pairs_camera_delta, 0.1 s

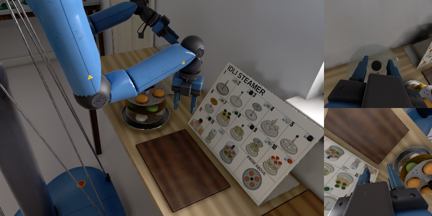R 80 -4 928, -6 78 62, -97 -20 16, 48. L 61 -306 1199, 73 55 41, -3 62 -78, 52. Base. Camera 744, 5 -78 -63

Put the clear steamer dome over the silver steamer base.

R: position x=-1 y=-1 z=+0 rotation rx=-0.1 ry=+0.1 rz=-0.2 | L: position x=-1 y=+3 z=+3 | base forward=+0 left=+0 turn_left=+0.0
